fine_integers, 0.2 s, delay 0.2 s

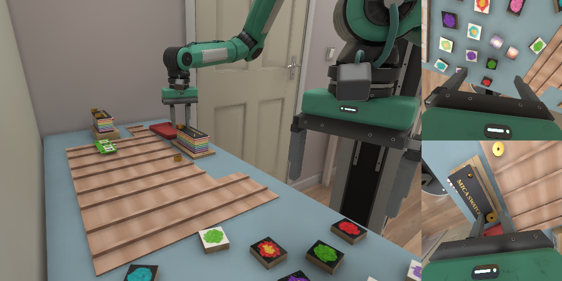R 323 -481 72, 0 0 -100, 89 -46 0, 35. L 496 66 138, 0 0 -100, 0 -100 0, 110. Base. Camera 816 143 304, -67 -66 -34, -70 71 0
32287,-48072,7200,26857,16289,-55,3511,49608,6623,13779,-31398,1,33,11000,0,0,0

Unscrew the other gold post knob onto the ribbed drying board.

32320,-48050,7195,19055,24960,-54,1724,49605,6619,13779,-31409,0,18,11000,13,12,2
